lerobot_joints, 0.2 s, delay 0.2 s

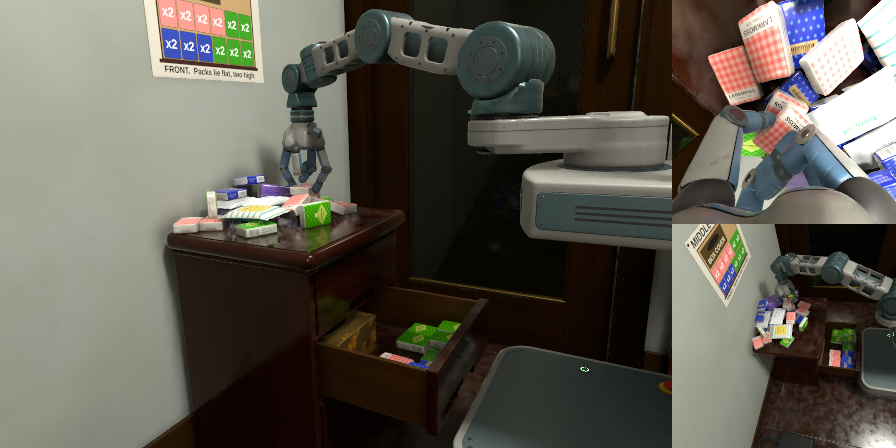R joints -21 39 66 41 0 71 -27, 731 -107 623, 2 0 -100, 99 16 1, 38, tips 0 -28 158, -23 0 97, 0 29 158, 15 0 129. Torso joints 353. Base. Camera 45 853 793, 52 -83 -23, -85 -52 -4
{"j1.pos": -21.3, "j2.pos": 39.3, "j3.pos": 66.3, "j4.pos": 41.4, "j5.pos": 0.0, "j6.pos": 71.4, "j7.pos": -27.3, "grip.pos": 24, "thumb_x.pos": 0.0, "thumb_y.pos": -27.7, "thumb_z.pos": 157.9, "index_x.pos": -22.8, "index_y.pos": 0.0, "index_z.pos": 96.8, "middle_x.pos": 0.0, "middle_y.pos": 29.4, "middle_z.pos": 158.4, "ring_x.pos": 14.9, "ring_y.pos": 0.0, "ring_z.pos": 129.4, "t1.pos": 353.3, "forward.pos": 0.0, "left.pos": 0.0, "turn_left.pos": 0.0}

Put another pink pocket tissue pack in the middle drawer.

{"j1.pos": -23.0, "j2.pos": 41.7, "j3.pos": 60.4, "j4.pos": 44.1, "j5.pos": -0.1, "j6.pos": 74.5, "j7.pos": -27.9, "grip.pos": 15, "thumb_x.pos": 0.0, "thumb_y.pos": -25.9, "thumb_z.pos": 157.2, "index_x.pos": -23.6, "index_y.pos": 0.0, "index_z.pos": 98.1, "middle_x.pos": 0.0, "middle_y.pos": 26.2, "middle_z.pos": 157.8, "ring_x.pos": 17.4, "ring_y.pos": 0.0, "ring_z.pos": 126.8, "t1.pos": 353.3, "forward.pos": 0.0, "left.pos": 0.0, "turn_left.pos": 0.0}
